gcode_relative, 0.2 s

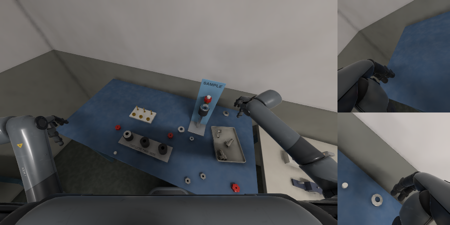R 564 -427 159, 0 1 -100, 96 -27 0, 69, tips 17 4 124, 27 89 125, 6 90 125, -13 40 66. L 378 500 225, 0 0 -100, -90 -43 0, 96, tips 17 13 122, 29 -106 123, 6 -107 125, -18 -107 121. Base. Head 0 52. Camera 125 0 697, 62 0 -79, 0 -100 0

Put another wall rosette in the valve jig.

T1 G91 G1 X34.6 Y-15.0 Z-35.6 A0.3 B0.2 C-8.5 S68.9
